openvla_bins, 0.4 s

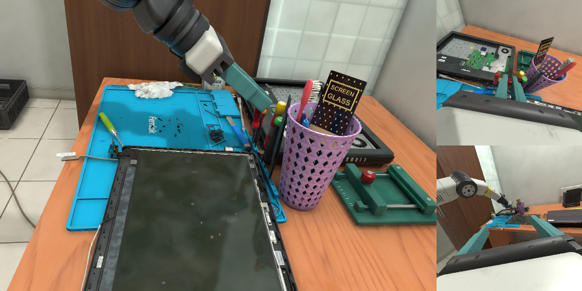R -547 -33 91, 82 -15 55, 55 50 -67, 110. L 67 -74 542, 71 54 46, 13 54 -83, 11. Camera 343, 12 -83 -54

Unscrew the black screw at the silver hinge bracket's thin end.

128 128 128 128 128 128 255 128 128 127 121 181 161 0
